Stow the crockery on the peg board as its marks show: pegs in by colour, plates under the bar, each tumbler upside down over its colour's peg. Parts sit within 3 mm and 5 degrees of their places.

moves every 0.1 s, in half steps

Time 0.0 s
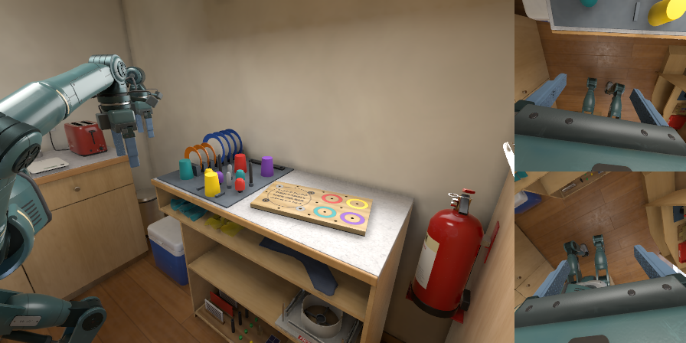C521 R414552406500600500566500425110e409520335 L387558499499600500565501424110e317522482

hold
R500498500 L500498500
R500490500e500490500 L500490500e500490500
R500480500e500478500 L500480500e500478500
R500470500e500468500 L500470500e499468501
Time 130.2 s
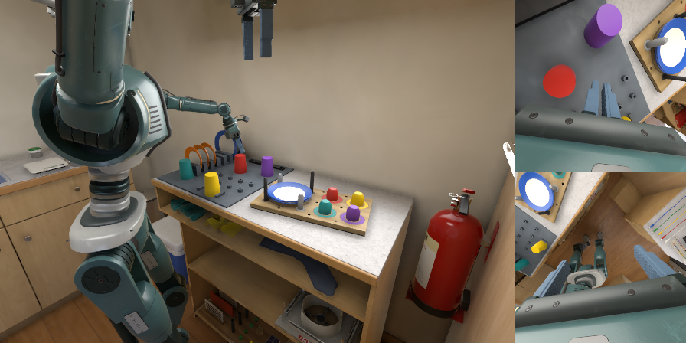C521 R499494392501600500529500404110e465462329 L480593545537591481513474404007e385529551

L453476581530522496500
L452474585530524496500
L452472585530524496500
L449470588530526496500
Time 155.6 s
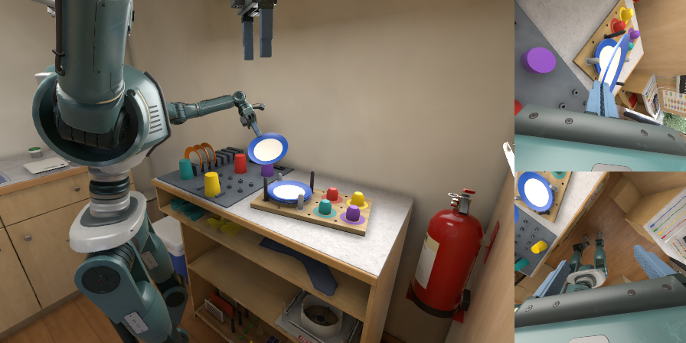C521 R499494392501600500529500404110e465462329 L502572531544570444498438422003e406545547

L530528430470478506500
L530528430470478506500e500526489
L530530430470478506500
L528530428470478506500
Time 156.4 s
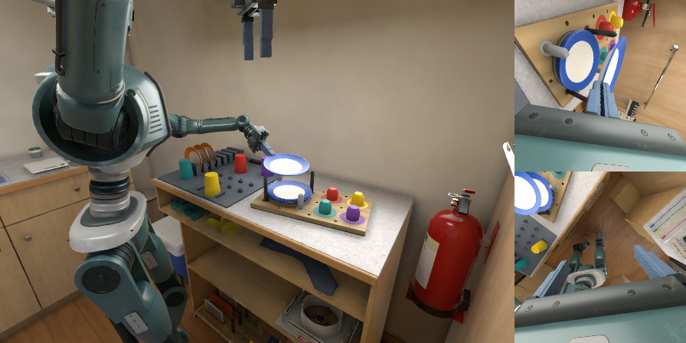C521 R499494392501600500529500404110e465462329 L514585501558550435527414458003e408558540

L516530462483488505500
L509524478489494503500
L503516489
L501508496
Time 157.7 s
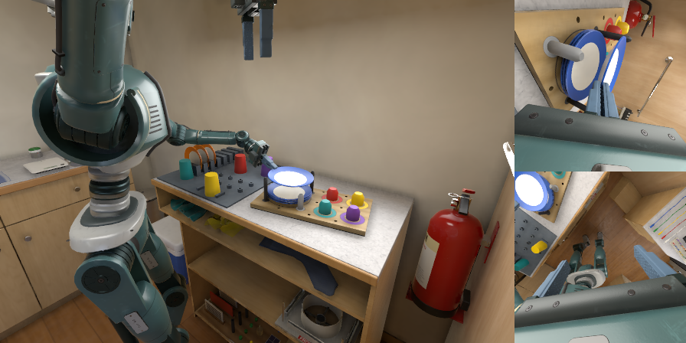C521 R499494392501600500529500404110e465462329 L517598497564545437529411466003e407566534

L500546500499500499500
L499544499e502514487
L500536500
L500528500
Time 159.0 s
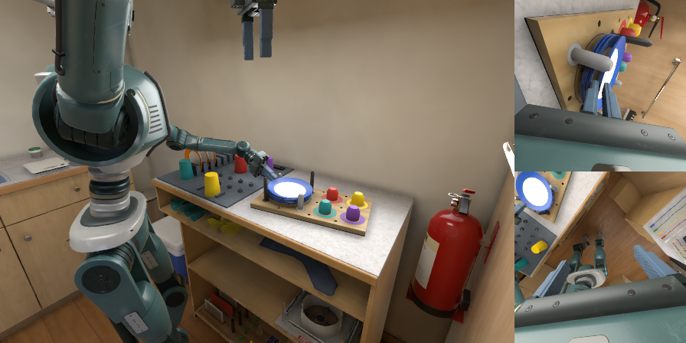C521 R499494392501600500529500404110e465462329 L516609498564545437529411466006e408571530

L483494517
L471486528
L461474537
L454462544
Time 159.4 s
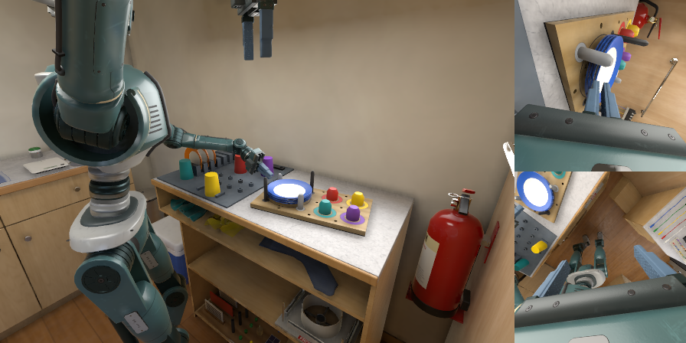C521 R499494392501600500529500404110e465462329 L511606503564545437529411466006e402568534

L450456543504502501500
L445462541513506504500
L441472537520510509500
L436484534527514510500
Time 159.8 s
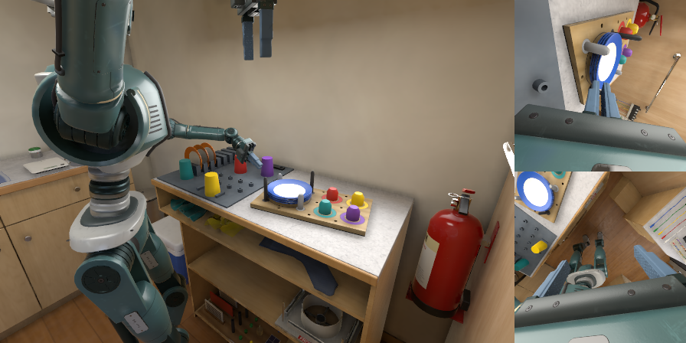C521 R499494392501600500529500404110e465462329 L499598512560552439530415458006e392559541

L433492534531514512500
L433494534534514512500
L433494534534514512500
L433494534532514511500
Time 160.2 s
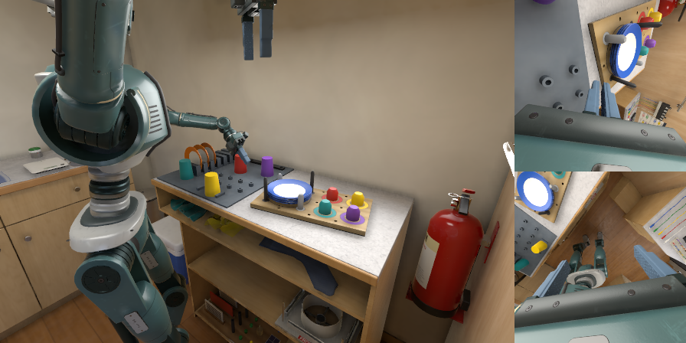C521 R499494392501600500529500404110e465462329 L487596518551568447532428438006e384545547

L433492537534514509500
L431492538535514508500
L431492538534514506500
L431490538534516504500
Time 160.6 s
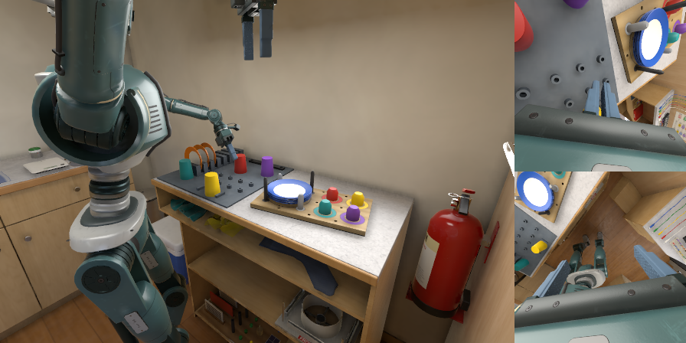C521 R499494392501600500529500404110e465462329 L470594527540584463527450418006e377526550

L430490540534516504500e477380494
L430488540535516502500e482380484
L430488540533518499500e481394477
L430488540533520499500e484404471
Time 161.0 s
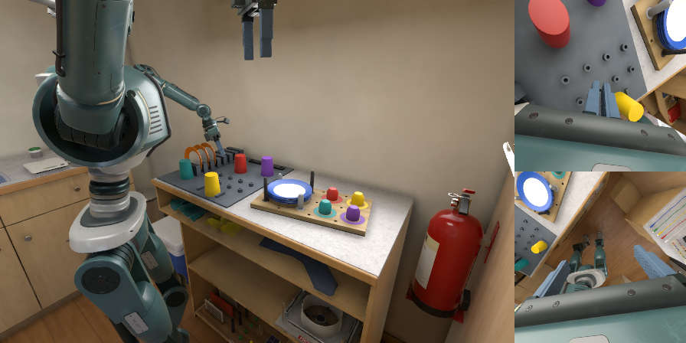C521 R499493392501600500529500404110e465462329 L457592534536591479518470406006e373501547

L430488540531520498500
L431486538531522498500
L433486540530524496500
L434488538530526496500
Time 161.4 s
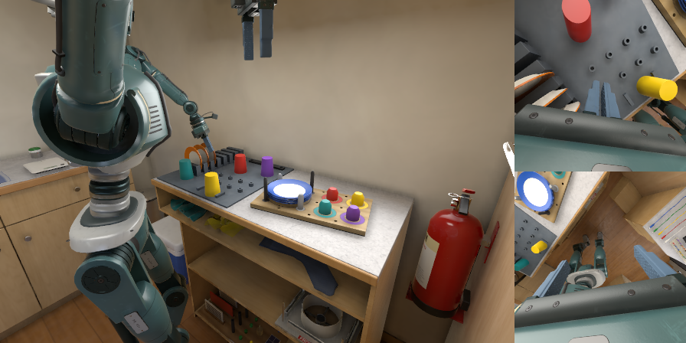C521 R499494392501600500529500404110e465462329 L443589543536593494503492400006e368485540

L434488535527526496500
L434486535526526498500
L436486534526528498500
L437486536524530499500
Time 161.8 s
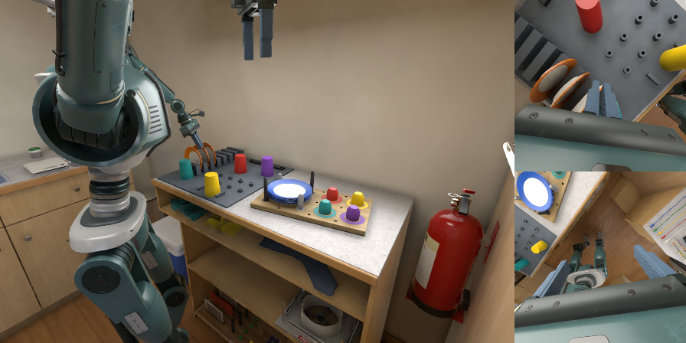C521 R499494392501600500529500404110e465462329 L429586550539592505484512402006e358480532

L437486536524530499500
L437486536523530500500
L440490533523530500500
L446494530521528502500
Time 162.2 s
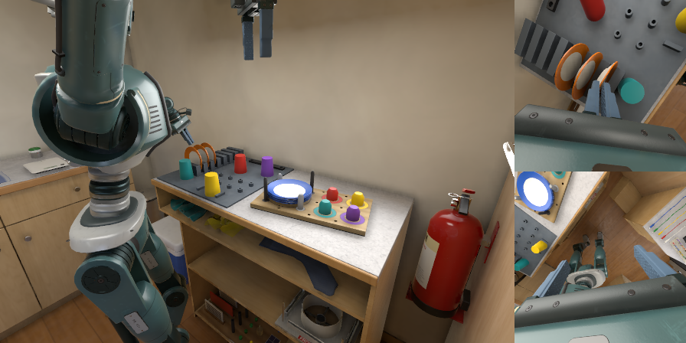C521 R499494392501600500529500404110e465462329 L414583558542590512461530413006e344484523

L460500525517522503500
L478506515510514502500
L491506508504508501500
L497504503501502501500
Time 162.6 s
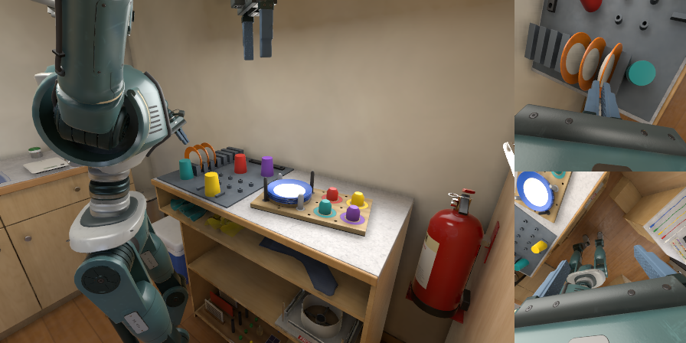C521 R499494392501600500529500404110e465462329 L408584562543589515451537421006e338488519

hold
hold
L503502500500500500518
L506508500
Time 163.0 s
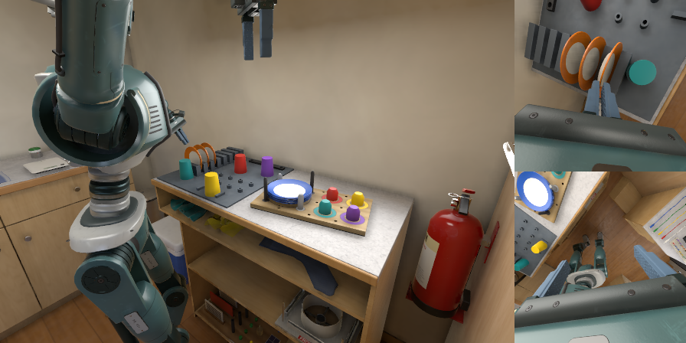C521 R499494392501600500529500404110e465462329 L408584562543589515451537421007e339487520

L510514502500502500500
L513520502
L514524503
L513522502
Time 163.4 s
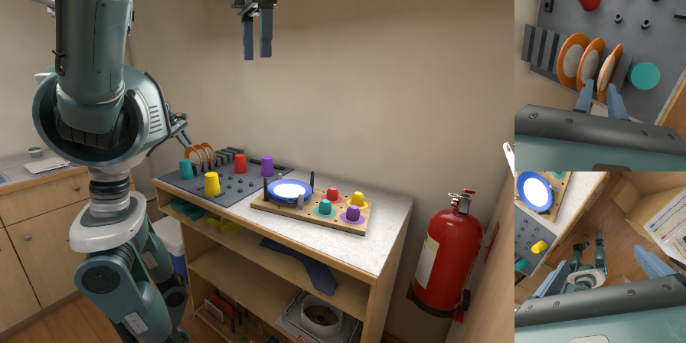C521 R499494392501600500529500404110e465462329 L411588563543589515450537421024e342489524

L510516502
L504510501
L501506501
L500502500
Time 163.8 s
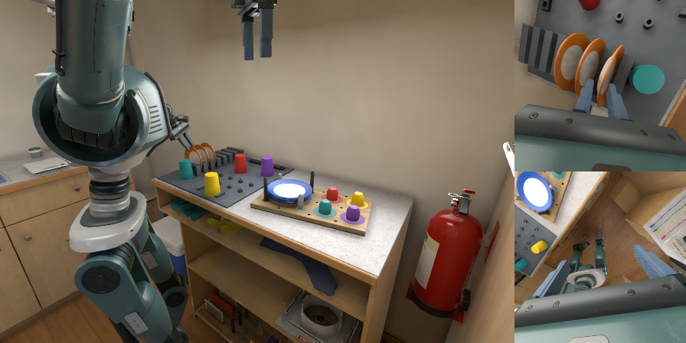C521 R499494392501600500529500404110e465462329 L412591563543589515450537421024e344489526

hold
hold
L500500500501500501476
hold
hold
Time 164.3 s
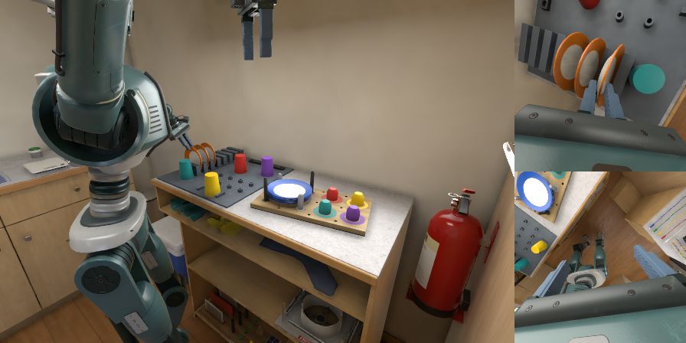C521 R499494392501600500529500404110e465462329 L412591563542589515450537422010e344488526

hold
hold
hold
L500494500
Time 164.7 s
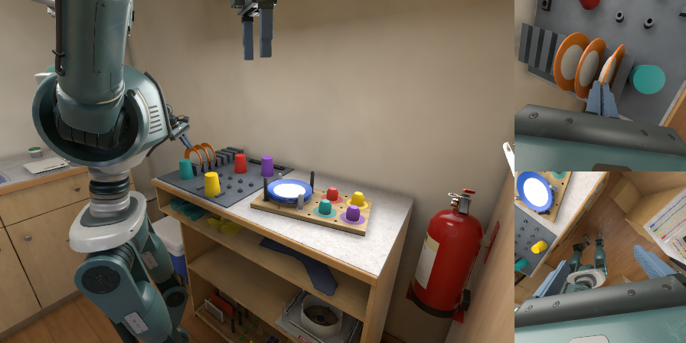C521 R499494392501600500529500404110e465462329 L412591563542589515450537422002e344488526

L500486500
L500472500
L499456499
L503444497
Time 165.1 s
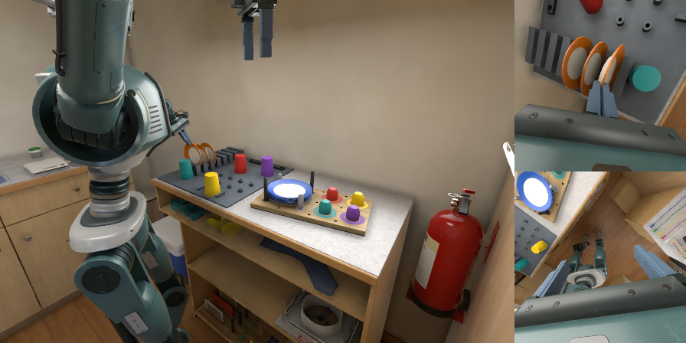C521 R499494392501600500529500404110e465462329 L412584563542589515450537422002e342487523

L509434492
L522434482e495472472
L536438471e507466482
L553446457499500499500e520462492
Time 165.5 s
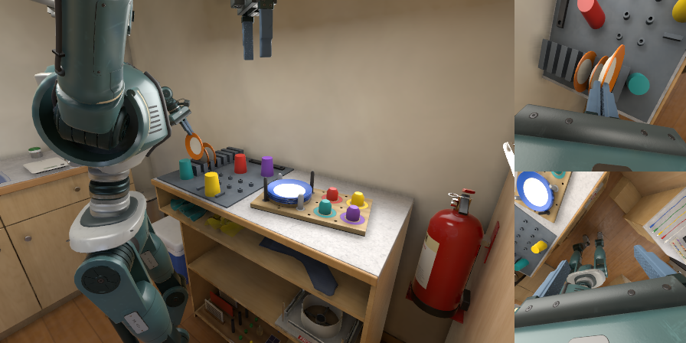C521 R499493392501600500529500404110e465462329 L418570558542590515450537422002e341481517

L566454448e531460501
L569464445494500500500e537468509
L563472450487498501500
L553486457480496502500
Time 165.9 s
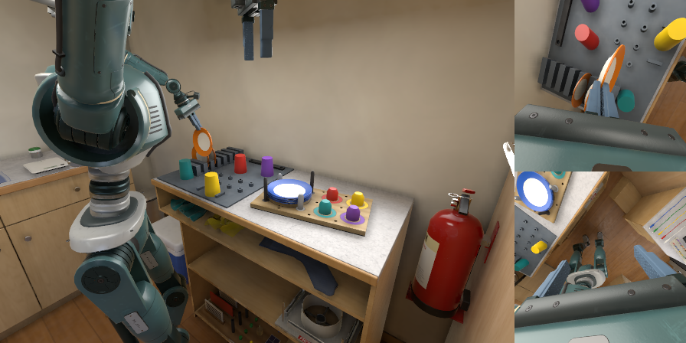C521 R499494392501600500529500404110e465462329 L431563547541591510451531419002e348475519

L545498466473494504500
L539508471467492504500
L534510472465492504500
L536510471463492505500
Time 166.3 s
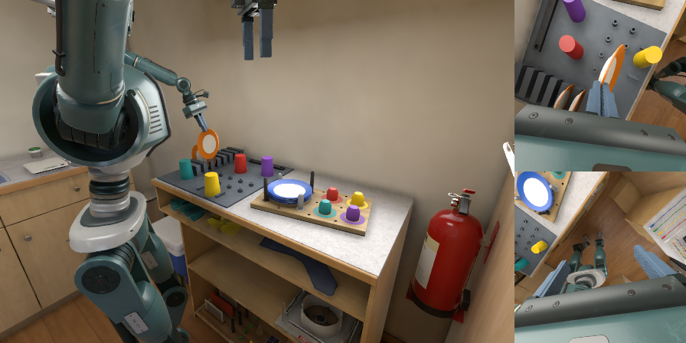C521 R499494392501600500529500404110e465462329 L438565542538592493454513412002e353480528

L536510471465490504500
L539512471463488502500
L542512471465488501500
L546512470466488502500
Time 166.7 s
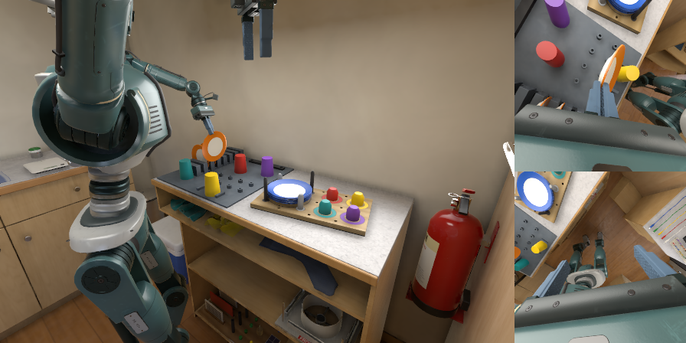C521 R499493392501600500529500404110e465462329 L448567535537588470462485409002e359489537

L549514467466486502500
L552514467467484501500
L553514466469484502500
L557514464469484502500
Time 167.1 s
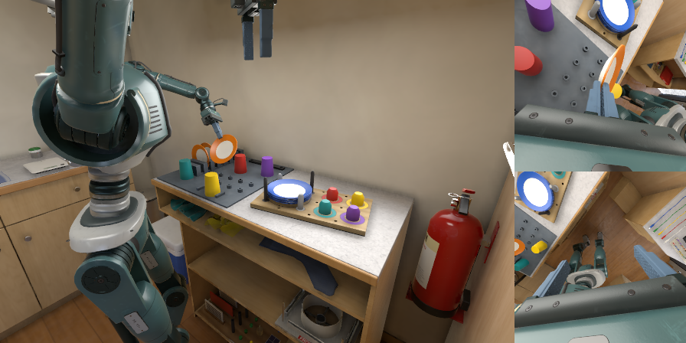C521 R499493392501600500529500404110e465462329 L459571527540580454473462411002e366500544

L562516463469482502500
L566518462470480504500
L567518460470480504500
L570520460472478505500
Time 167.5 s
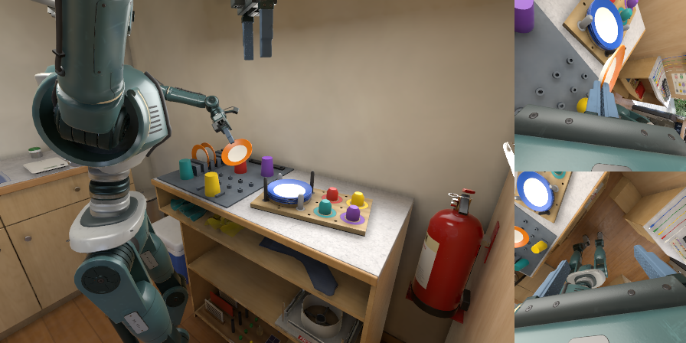C521 R499494392501600500529500404110e465462329 L473575519545569444487443419002e374516550

L574520459473478507500
L577520456472478508500
L580522456472476508500
L583524454473476509500
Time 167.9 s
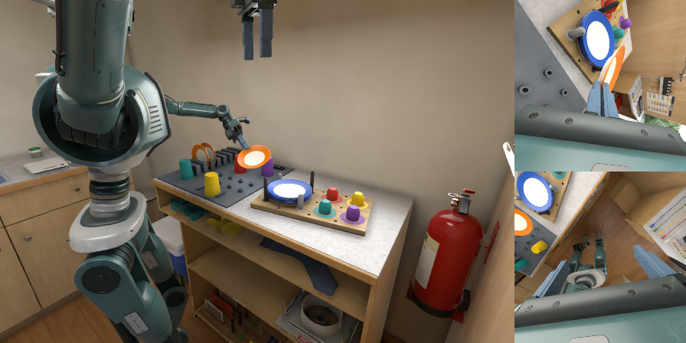C521 R499493392501600500529500404110e465462329 L490580510551561439504427431002e386536550

L583526454473476512500
L584526452473478512500
L587526452471478514500
L583528454474478514500
